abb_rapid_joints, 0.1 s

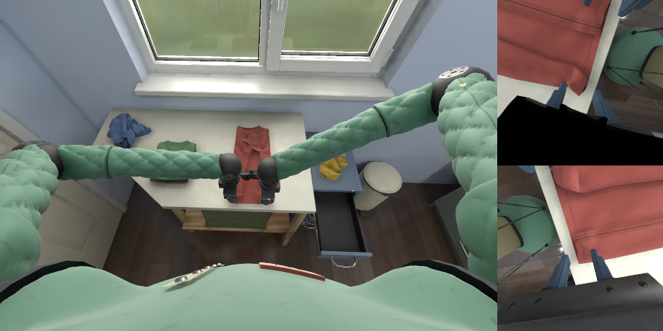R joints 76 31 -126 118 55 -60 13, 491 -71 826, -1 0 -100, 100 -4 -1, 40. L joints 53 38 -97 118 49 -79 -6, 500 63 840, 0 0 -100, -100 3 0, 50. Torso joints 892. Base. Head 0 57. Camera 134 0 1637, 53 0 -85, 0 -100 0
T_ROB_R: MoveAbsJ [76.2,30.6,-126.2,117.7,55.1,-60.2,13.1], vmax, fine, tool0;
T_ROB_R: g_MoveTo 39.7;
T_ROB_L: MoveAbsJ [53.4,38.0,-97.2,117.9,49.4,-78.8,-6.0], vmax, fine, tool0;
T_ROB_L: g_MoveTo 49.6;
Set_torso [892.0];
Set_base [0.0,0.0,0.0];
Set_head [-0.1,57.3];

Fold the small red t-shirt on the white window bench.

T_ROB_R: MoveAbsJ [75.5,30.3,-126.3,116.9,54.3,-59.8,12.9], vmax, fine, tool0;
T_ROB_L: MoveAbsJ [52.7,37.5,-97.4,116.6,48.7,-77.9,-6.4], vmax, fine, tool0;
Set_head [0.0,57.3];
